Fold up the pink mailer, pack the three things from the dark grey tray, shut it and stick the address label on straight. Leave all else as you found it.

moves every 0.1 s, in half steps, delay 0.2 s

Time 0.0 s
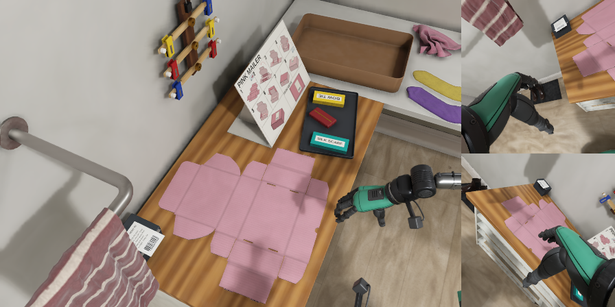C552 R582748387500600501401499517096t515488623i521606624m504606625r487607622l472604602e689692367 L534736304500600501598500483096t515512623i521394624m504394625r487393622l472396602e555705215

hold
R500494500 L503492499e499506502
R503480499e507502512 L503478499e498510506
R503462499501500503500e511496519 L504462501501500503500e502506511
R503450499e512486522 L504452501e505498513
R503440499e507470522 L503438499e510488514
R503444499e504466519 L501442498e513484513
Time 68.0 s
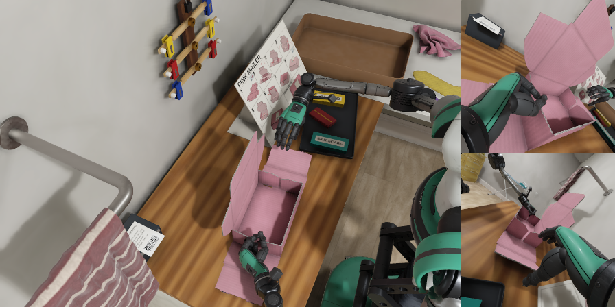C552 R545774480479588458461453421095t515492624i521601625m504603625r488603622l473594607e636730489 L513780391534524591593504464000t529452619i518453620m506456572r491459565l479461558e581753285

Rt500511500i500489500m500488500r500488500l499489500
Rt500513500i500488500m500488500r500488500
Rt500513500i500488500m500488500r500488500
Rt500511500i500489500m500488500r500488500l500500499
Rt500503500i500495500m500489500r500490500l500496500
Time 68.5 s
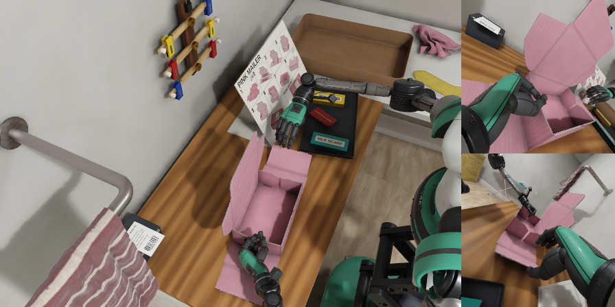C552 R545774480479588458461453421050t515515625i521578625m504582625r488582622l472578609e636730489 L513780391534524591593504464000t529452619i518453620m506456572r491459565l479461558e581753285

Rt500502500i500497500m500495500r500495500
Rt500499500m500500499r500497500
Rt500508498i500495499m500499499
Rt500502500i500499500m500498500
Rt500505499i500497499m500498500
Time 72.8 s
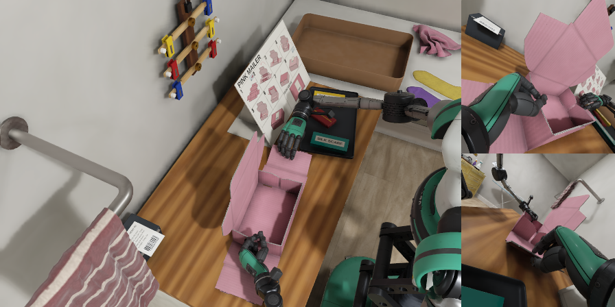C552 R546787474475579444469438428006t515534625i521553626m504558625r488559622l472560609e630737483 L513780391534524591593504464000t529452619i518453620m506456572r491459565l479461558e581753285

Rm500495500r500495500
Rt500509497i500495498m500499499r500493500l500494500
Rt502520493i499490496m500498498r500494500
Rt503529487i499485493m500495496
Rt503530487i498484493r501494497
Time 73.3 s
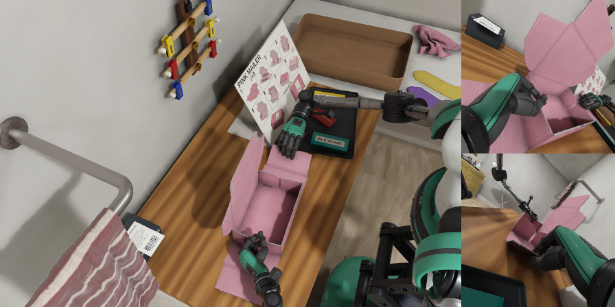C552 R546787474475579444469438428001t515536625i521551625m504553625r487551622l472551610e630737483 L513780391534524591593504464000t529452619i518453620m506456572r491459565l479461558e581753285

Rt503528487r501492496
Rt503529487
Rm501497499r501494497
Rm501498499r502494497
Ri492485492
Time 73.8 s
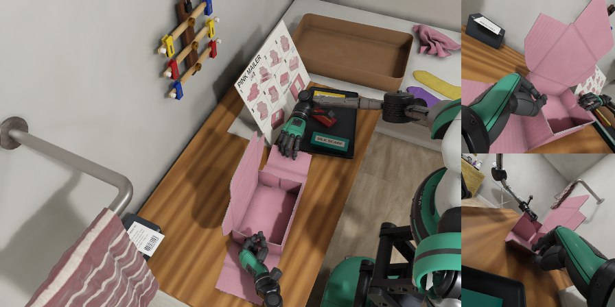C552 R546787474475579443469438428000t516537625i527549625m504551624r487550622l472549610e629737483 L513780391534524591593504464000t529452619i518453620m506456572r491459565l479461558e581753285

hold
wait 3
R493502503501502498500
R491496496504502498500
R488484485506502494500i498484493r502492496l501500500
R483476474512500493500
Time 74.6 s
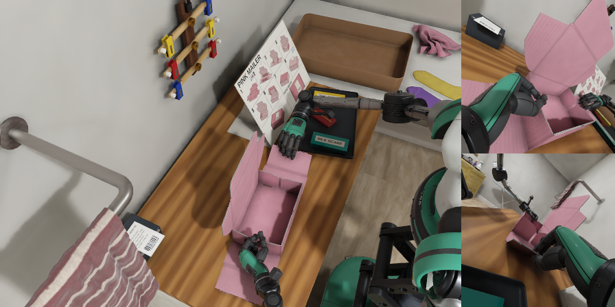C552 R546787474475579444469438428000t515538624i521551625m505552624r487551622l472549610e630737483 L513780391534524591593504464000t529452619i518453620m506456572r491459565l479461558e581753285

R482474469516500491500t505528487i498485493l501499499
R482474466523500487500
R482474466530500484500
R481476463533500483500t505529487i499487494m500498500r501493496l502495498
R481478463533502483500
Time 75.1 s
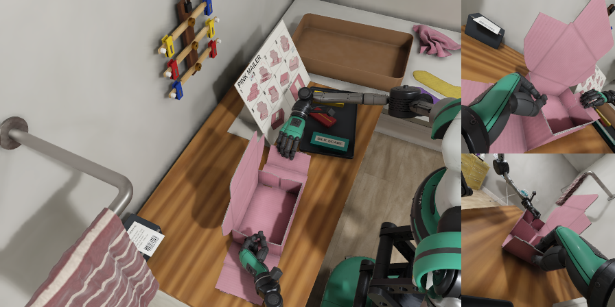C552 R544780468481588457465453419000t515537625i520549625m505551624r488551622l472552610e635733488 L513780391534524591593504464000t529452619i518453620m506456572r491459565l479461558e581753285

R480480462532502485500e491468513
R480484462532502485500m500499499r500494497
R479486459530502484500i500488495l503494498
R477486458530502484500
R477486456532502485500r502493497
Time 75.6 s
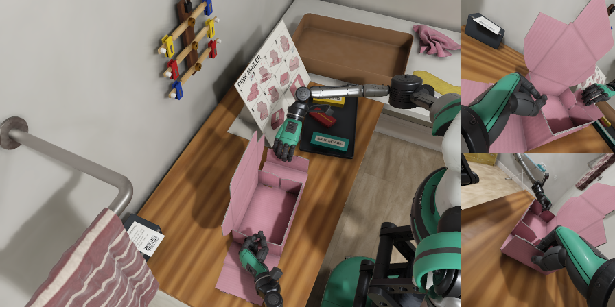C552 R541775462493599486461484409000t514537625i519549625m504551624r487551622l471553610e632725490 L513780391534524591593504464000t529452619i518453620m506456572r491459565l479461558e581753285

R477488456533502486500i501489495
R476488450533502486500
R473488443534502485500
R470488437533502483500t506531486i499489495
R471490432532502485500m499500500
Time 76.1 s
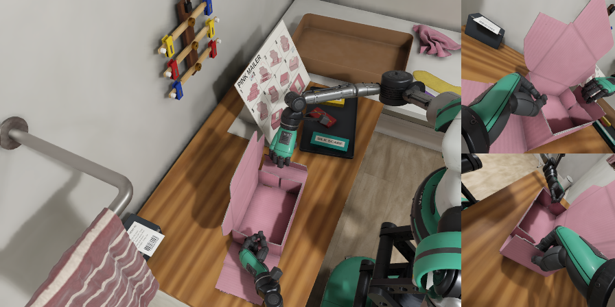C552 R538770453506599516461517409000t514536625i521549625m504551624r488551622l472554611e619720487 L513780391534524591593504464000t529453619i518453620m506456572r491459565l479461558e581753285

R469490431524502490500r500494497
R469490431516502494500t507531486e442484461
R477496451508502496500m501496498l503492497
R487504477
Rr502493496
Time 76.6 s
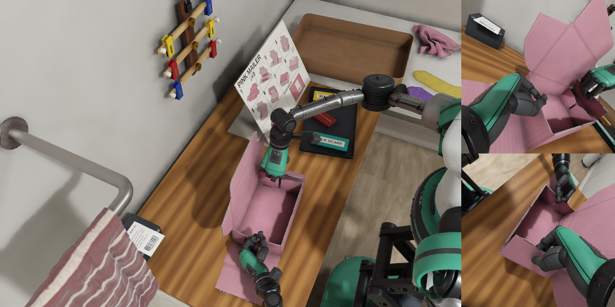C552 R532765438516591538464541416000t514536625i520549625m504552624r487550622l472554611e603716477 L513780391534524591593504464000t529452619i518453620m506456572r491459565l479461558e581753285

R497508501m500497498
hold
Rr501494497
Rt506526489i500491496m500498499r501495497l502495498
Rt503511497i500496499m500499500r500498499l501498499
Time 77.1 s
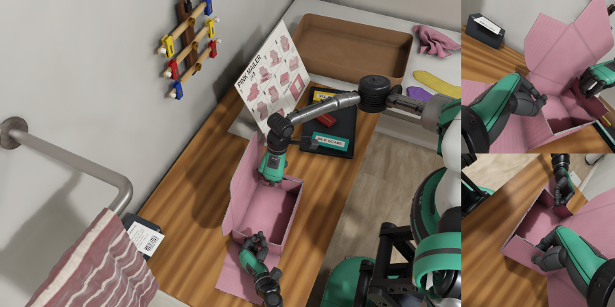C552 R531764436517591538464542416000t514537625i520549625m504551623r488551622l472553610e603716477 L513780391534524591593504464000t529453619i518453620m506456572r491459565l479461558e581753285

Rt500499500i500501500m500501500r500501500l500501500
Rt500499500l500501500
Rt500499500i500502500m500502500r500502500l500502500
Rt501499500i500503500m500503500r500502500l500502500
Rt501497499i500505500m500505500r500505500l500505500
Rt502492499i500515501m500511501r500514500l501516499
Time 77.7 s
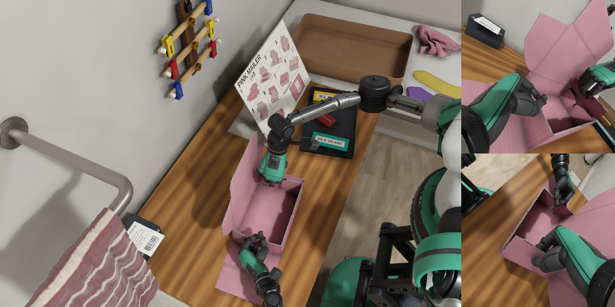C552 R531765436517591538463541417004t513533625i520552625m504553624r488553622l472556611e603716477 L513780391534524591593504464000t529452619i518453620m506456572r491459565l479461558e581753285

R494504501500500500500t502486498i500516500m500514501r500519500l501514499
Rt502480498i500518500m500515501r500520500l501513499
Rt502483499i501514500m500514501l501510499
Rt501487499i501509500l500508499
R493502503
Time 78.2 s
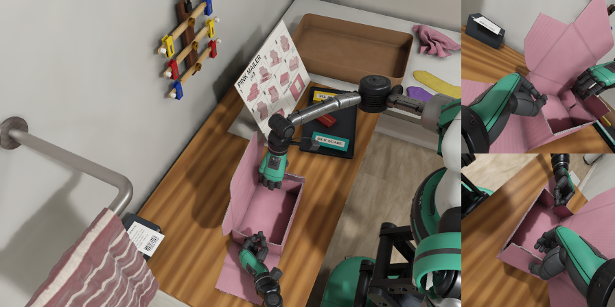C552 R532765436516591538463541417045t516512623i520573625m504571625r488575622l473574610e603716477 L513780391534524591593504464000t529453619i518453620m506456572r491459565l479461558e581753285

R498498513493500503500t500499500m500502500
R504492529487500505500t500503501l500501500
R509488540481500507500t499505501
R508488542480500508500t499506501
R509488540480500508500t499507501
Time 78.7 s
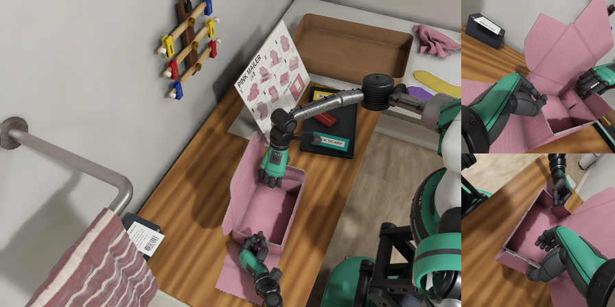C552 R533763440513594531462533414053t516508624i521577625m504577625r488577622l473579609e608717481 L513780391534524591593504464000t529453619i518453620m506456572r491459565l479461558e581753285

R511488541477500509500
R510488543474500509500
R510488546474500509500t500502500
R512486547473500511500
R512486547471502512500
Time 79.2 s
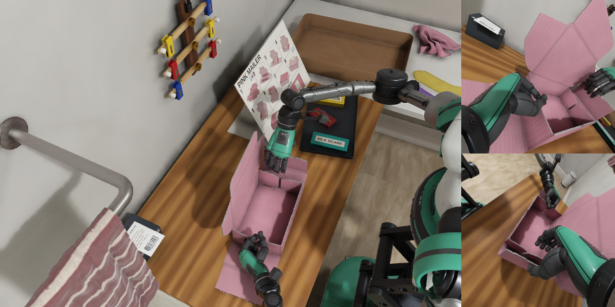C552 R537760450504599511460512409047t515515624i521577625m504577625r488577622l473580609e621719488 L513780391534524591593504464000t529453619i518453620m506456572r491459565l479461558e581753285

R514486548469502510500
R514488551468500512500t500501500e546502514
R518496553467498514500
R522508553467498514500
R528524552465498513500t500501500
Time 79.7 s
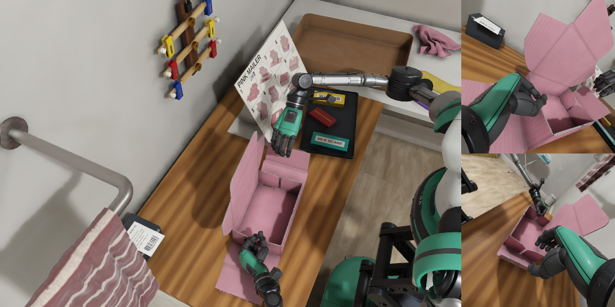C552 R541756460494599486460485409046t515516624i521577625m504577625r488577622l473580609e631720492 L513780391534524591593504464000t529453619i518453620m506456572r491459565l479461558e581753285

R529532553465498513500
R530536552467496514500
R530534549468496512500
R518526534477498509500
R504514515
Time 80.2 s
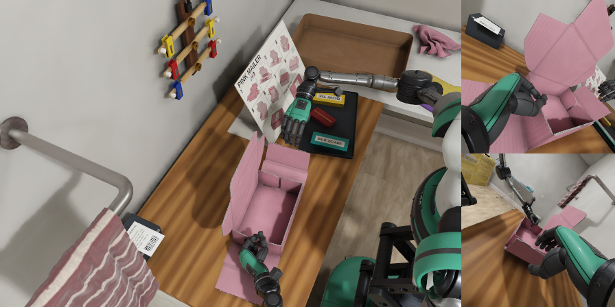C552 R550762473481587455467451419045t515516624i521577625m504577625r488577622l473580609e641726492 L513780391534524591593504464000t529453619i518453620m506456572r491459565l479461558e581753285

hold
hold
hold
hold
R494514498485500504500 Lt486510505i498489504
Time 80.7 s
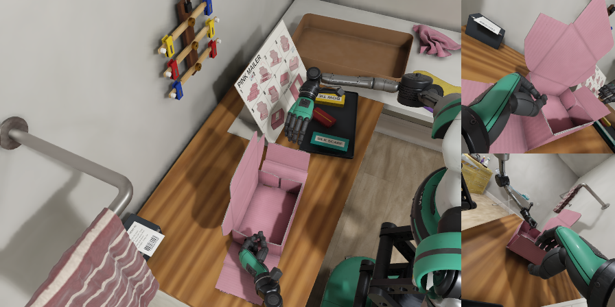C552 R551763474480585451469447421045t515517624i521577625m504577625r488577622l473580609e642727492 L513780391534524591593504464000t529453619i518453620m506456572r491459565l479461558e581753285

R493528493472500510500 Lt487503503i499496502m500500499r500500499
R489550488465500513500 Lt488495500i500503499m500500497r500500497l500499498
R486560481471500512500e468542472 Lt488492497i501508497l500500497
R480548465478500507500e476534474 Lt487496499i500504499m500500497r499500497
R474522449e490530479 Lt487502501i500499501m500500497r499500497l501499498
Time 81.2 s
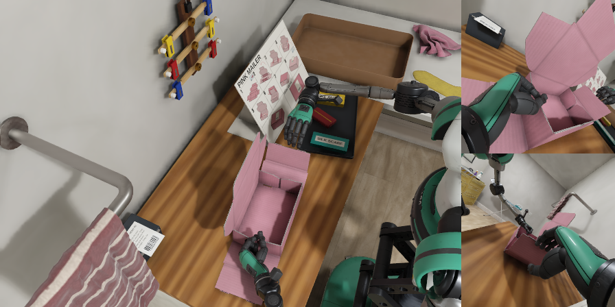C552 R550769472474573437473432432045t515517624i521577625m504577625r488577622l473580609e639732488 L513781391534524591593504464000t530449619i518455620m507456571r491459563l479461557e581753285

R472502438496500502500 Lt487505502i499496502m500500497l501499498
R470494437497500501500 Lt487507503i499494503m500500497r500499497l501499498
R470490437 Lt486509504i498492503m500500497l500500498
R470490437 Lt486510504i498492503m500500499r500499499l500499499
R472496438 Lt486511504i498491503m500500501r500499501l500500501
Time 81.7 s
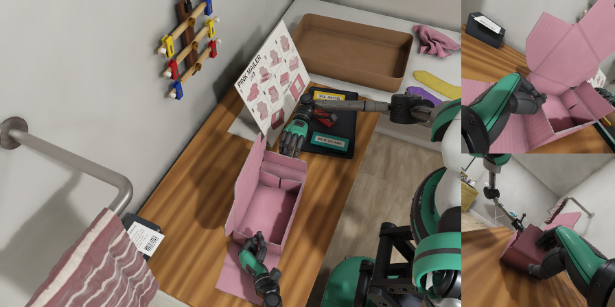C552 R544772456473567431475426438045t515517624i521576625m504577625r488577622l473580609e636740483 L513781391534524591593504464000t529450620i518455622m507456566r490459559l479460553e581754285

R473502441501500498500 Li498490503m500500503r500500502l500500502
R475512447507500497500 Lt486511504i498490503m500500504r500500503l500501503
R478518454513500495500i500502500e490498501 Lt486512504m500500504r500501503
R481520463523500491500i500501500m500501501 Li498489504l501501502
R483520472532500488500m500502501 Lm500500502r500501502
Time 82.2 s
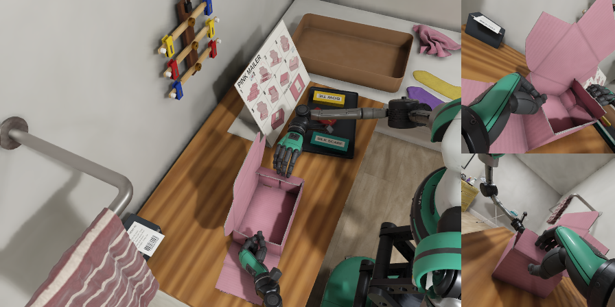C552 R538772442474570434474429434045t515517624i521577625m504576625r488577622l473580609e634742481 L513781391534524591593504464000t529451620i518455622m507456569r490459561l478460556e581754285

R487520479537500484500 Lm500500502l500500502
R490518483537500484500i500499500 Lr500500502
R491518484537500484500r500498500l500498500 Ll500500501
R492520487537500484500t500507500i500498500m500498500r500495500l500494500 Lt486512504
R493520488537500484500t501509499i500497500 Lm500500501
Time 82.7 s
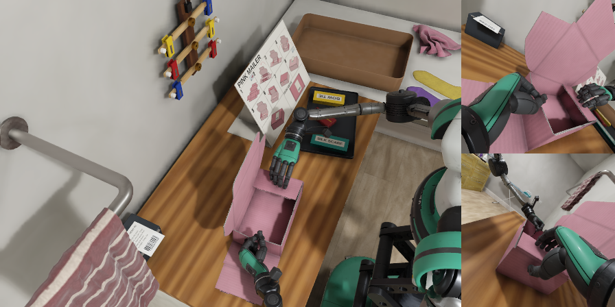C552 R537776438483590459467456417048t515514624i521577625m504578625r488577622l473579609e632736484 L513781391534524591593504464000t529451620i518454623m507456572r490460564l478461558e581754285

R493520488537500484500
R493520488537500484500
R493522488536500483500e465474498
R492524490536500483500
R492522490534498485500t501505500i500501500
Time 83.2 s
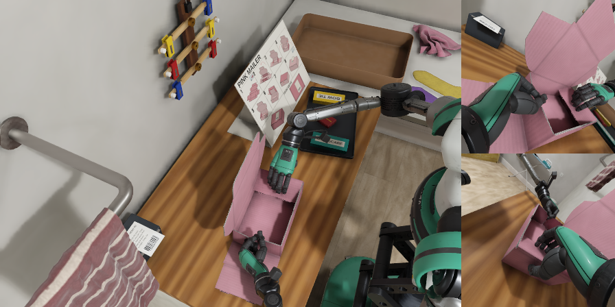C552 R537780438496599490463489408044t515516624i521574625m504576625r488572622l473574609e625730485 L513781391534524591593504464000t529451620i518454623m507456572r490460564l479461558e581754285

R494518494524498490500t500504500i500502500 Ll500500501
R495510497t500503500m500501500
Ri500502500
Rt500503500
Rt500505500i499500500 Lt487512504
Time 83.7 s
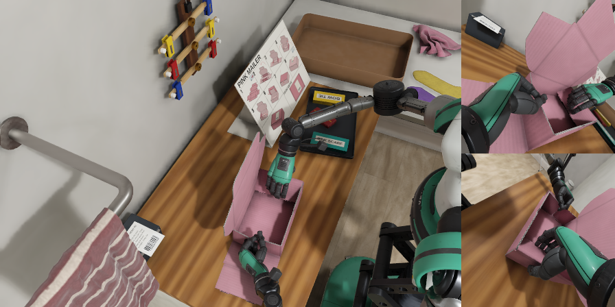C552 R536783437502600507463508407047t515514624i521576625m504577625r488572622l473574609e619727484 L513781391534524591593504464000t529451620i518454623m507456573r490460565l478461559e581754285

R496508502490502493500t501516498i500494499m500497499 Lt487513504i498489503
R496510507477502487500t502521497i500491499m500495499 Lt487516504i498486503m500500501r500500501
R495514511468502483500t502522496i500491499m500494499r500497499 Lt486518504i497484503m500500502
R495518511465502484500t502521496i500493499m500494499l500498500 Lt486519504i497483503r500500501
R493522510465504484500t501521496i500493499m500494500r500497499l500497500 Lt483523505i496479504
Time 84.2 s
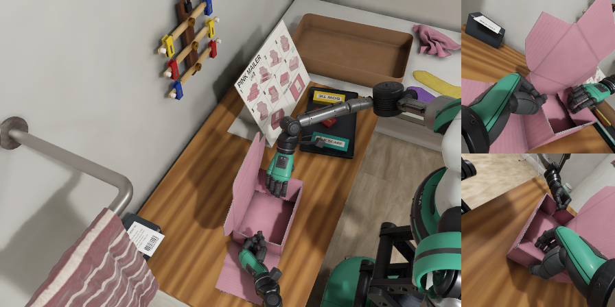C552 R537783438509600495462499407037t516520624i521570625m504573624r488572622l473574609e619729482 L513780391534524591593504464000t529451620i518454621m507456573r490460565l478461559e581753285

R493520507467504485500t501520495i500492498m500495499r500497499l500496500 Lt481526506i496476505
R491520506467506485500t501520495i500492498m500495499r500497499l500497500 Lt478529506i495473506m499501501
R489518502470506484500t500520495i500492498m500495499r500498500l500496500 Lt476531505i495473505
R489518498477504487500t500520495m500495499 Lt474532503i495473504
R492514494m500495499r500498500 Lt472534502i495472503
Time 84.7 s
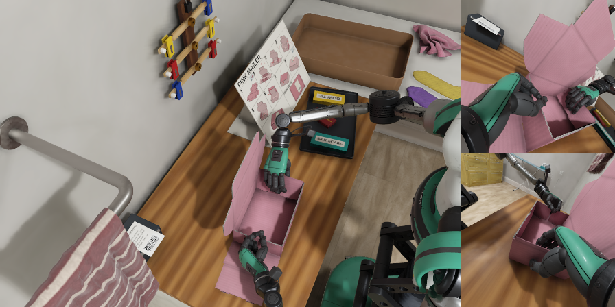C552 R537786441521593468457479412023t517528622i521565624m504568624r488569621l473569609e615733477 L513779391534524591593505464000t527456621i517447623m506457575r490460566l478461559e581753285

Rt499515496i499496499m500498499l500499500 Lt474535501i495474502m501500499
R494514491498502499500t499511498i499499500m500499500r500499500 Lt473535500i495476501
R493504500500500500500t498507499i499500500m500501500 L493504500501500498500t472531499i495480501
Lt471530499i494480501
Rm500499500l499499500 Li496492500
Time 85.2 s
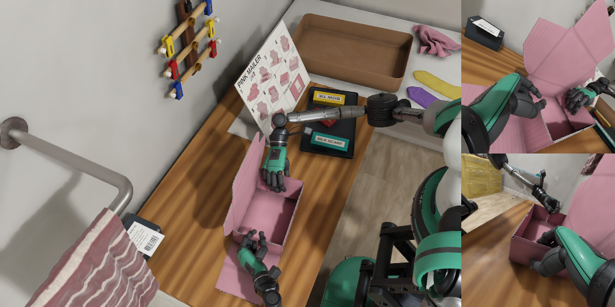C552 R537786441523591464456477413023t518528623i521564624m504567624r488569621l473568609e614734476 L512778391534524591593505464000t521461622i516436626m507457574r490460566l478461559e580753285

R497504498498502499500t499508498l499499500 L507520500t481510497i501512500
Rt498509498 Lt482505497i502519499
Rt498507499i501501501r500499500 Lt483504498i502518499
R498506496t498504500i501502501m500501500 L514532500t484503499
R501512491497504498500t498501500i501503501 L526554498501502503500t485502498i501504499
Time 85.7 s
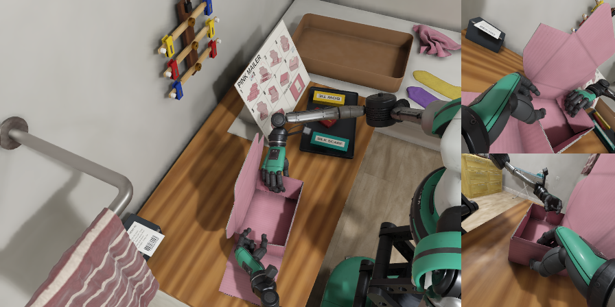C552 R536786441523591465457477413024t518527623i520565624m504568625r488569621l473569609e613734476 L510776391534524591593503464015t512476624i515435626m507457574r490460566l478461559e579752284

R504516491496504499500t498500500i500503500m500502500r500499500 L531562497t485504499
Rt498500500i500503500 L527558496t480506498
R493496503501498498500l500499500 L496502499500500500500t476511499m499500501
R492494504 L493500500t473513499
R493496503501500498500t500504499i500499500m500499500l500499500 Lt475512498
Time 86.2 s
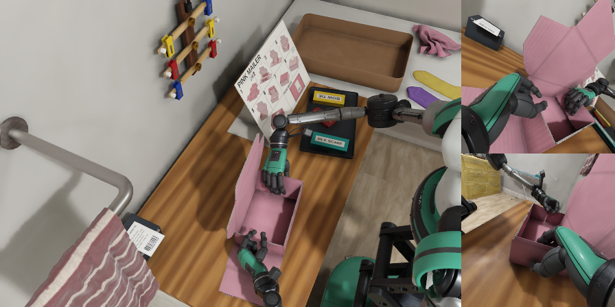C552 R537787440522590463456476414031t515523624i521569625m504569625r488570622l472570609e614735476 L512779391534524591593505464002t522464624i517437626m507457574r490460566l478461559e581753285

Li499501500
Lt486505497
R502502501t500508499i500498500m500499500 L512528501t488505498i499500500
R504508498497502501500t501509499i500497500m500498500 L520550499t489506498
R504508498l500499500 L526558498t489506499
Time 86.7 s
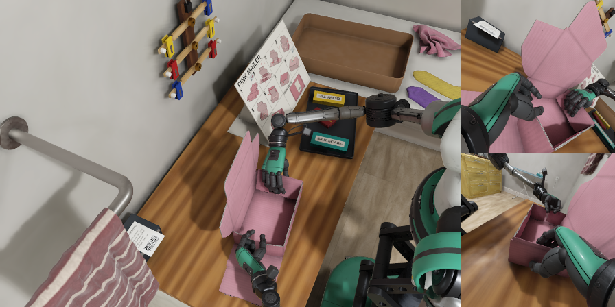C552 R536786440523591464457477413030t515524624i521568625m504569625r488570622l473570609e614734476 L510777391534524591593504464006t510469624i515439625m506457574r490460566l478461559e580753285

Rt501507499 L523556498t486507499
R496500499t502505499l501499500 L494498501500500500500t483512500m501499500
R496500499 L496502499t480516500i498498500
Rl501499500 Lt482515500
Rt501505499 Lt489509499
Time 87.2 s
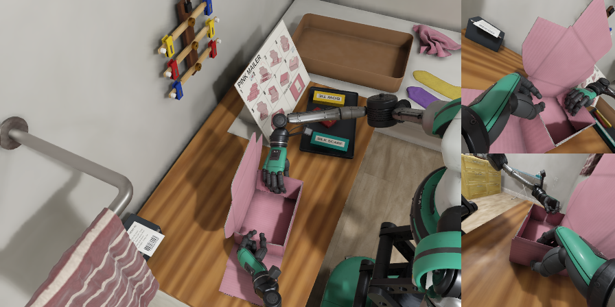C552 R537786440523590463456476413026t514526624i521566625m504568625r488570622l472571609e614734476 L511777391533525591593505464005t511468624i516440625m506456574r490460566l478461559e581753285

Rl499500500 Lt489508499m499501500
R501504498500498500500t501510498i500498499m500498499r500498499 Lt490508499
R508508496499494497500t502522493i499491497m500494498r500496499l499499500 L507514500t491508500i500501500
R515510496499492497500t504535487i499485495m500490497r500495499l500497500 Lt492508500
R514510497499494497500t504535485i499484494m500490496r500495499 Lt499501500
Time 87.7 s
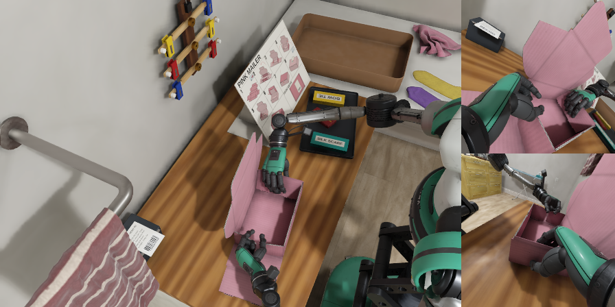C552 R537787440524590464458476413024t515527624i521565624m504568625r488570621l472571609e614734476 L510777391533524591593505465007t511470624i515439625m506457574r490460566l478461559e581753285

R507506500i500483494m501489496r500494499 Lt503492499i501505499m500500498r500500499l501500499
R503504502i500481493m501488496r500494499l500497500 Lt504490498i501506498m500500497r500500497l501500497
R502504504t502529487 L502506501
Rr501494499l500497499 L502500501t502503501i499496501m500500499r499500500l501500500
Rm500490496l500497499 L503494499i498494502m500500502r500500502l500500502
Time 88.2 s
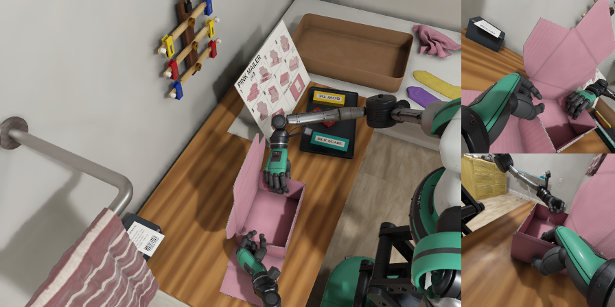C552 R539787440525590465460476411015t517534622i522563624m504564624r487566621l472567609e614735476 L511778391533524591593505465000t514463623i517444624m506457572r490460563l479461557e581754286

R502504504 L503490499i498493502
R502506504 L502486501m500500502r500500502l500500502
R502518504 L501486503
R502530501t500528487r500495498 L499488502i500501500
R503540499 L499494502
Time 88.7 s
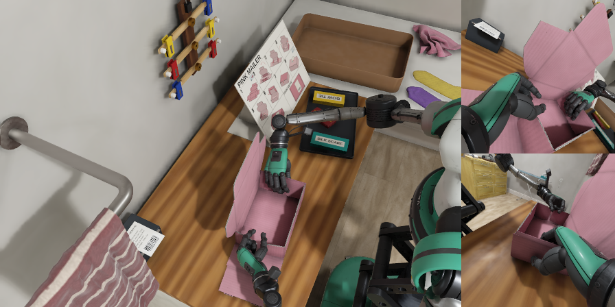C552 R539788441525590465461476411013t517535622i522562624m504563624r488564621l472565609e614735476 L511776391533523591593505465006t515468625i515437626m506456574r490460566l479461559e581753284

R504546498t502529487i498486495m501494498r500497499
R504546498
hold
Lt499500500
L494502501
